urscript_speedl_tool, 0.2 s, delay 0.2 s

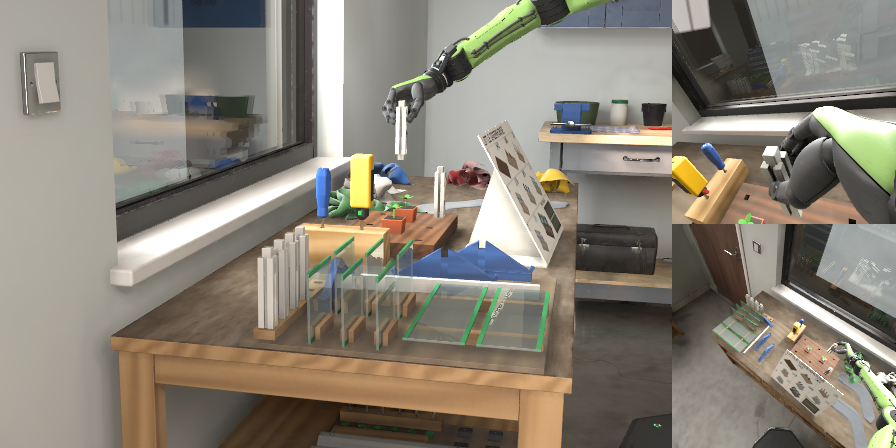R 154 172 2164, -17 67 -72, -97 0 23, 19, tips 15 29 124, 24 63 125, 6 64 125, -10 43 56. Base. Camera 451, 0 19 98, 100 0 0

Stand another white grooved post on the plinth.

speedl(in_tool([-0.017, 0.090, -0.157, -0.06, -0.04, 0.04]), a=5)
rq_move(242)
set_thumb([0.000, 0.000, 0.000])
set_index([0.000, 0.000, 0.000])
set_middle([0.000, 0.000, 0.000])
set_ring([0.000, 0.000, 0.000])
set_base([0.000, 0.000, 0.00])
